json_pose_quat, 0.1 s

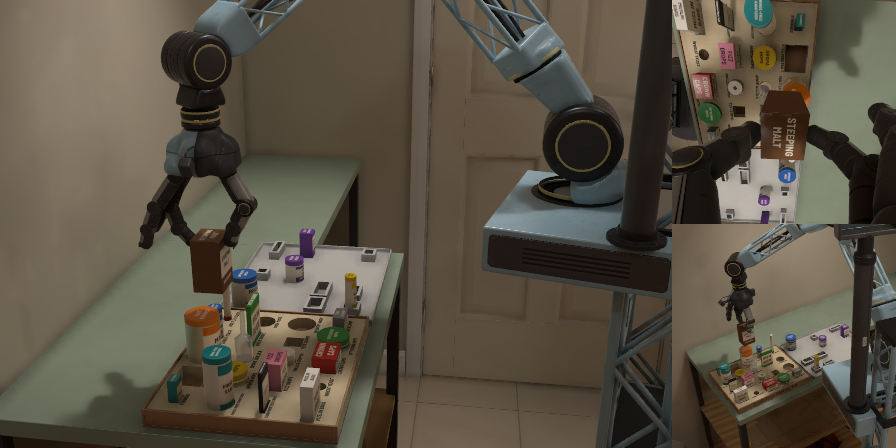R 571 429 250, -1 -1 -100, 97 24 -1, 44, tips 0 -35 176, 30 96 176, 0 33 178, -30 106 171. Camera -118 1474 717, 38 -86 -34, -91 -40 -1
{"arm": {"position": [0.571, 0.429, 0.250], "rotation": [0.001, -0.616, -0.788, 0.004], "gripper": 0.044, "thumb": [0.000, -0.035, 0.176], "index": [0.030, 0.096, 0.176], "middle": [0.000, 0.033, 0.178], "ring": [-0.030, 0.106, 0.171]}}

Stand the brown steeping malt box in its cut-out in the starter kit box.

{"arm": {"position": [0.574, 0.486, 0.230], "rotation": [0.001, -0.615, -0.788, 0.000], "gripper": 0.030, "thumb": [0.000, -0.026, 0.174], "middle": [0.000, 0.020, 0.175], "ring": [-0.030, 0.108, 0.171]}}
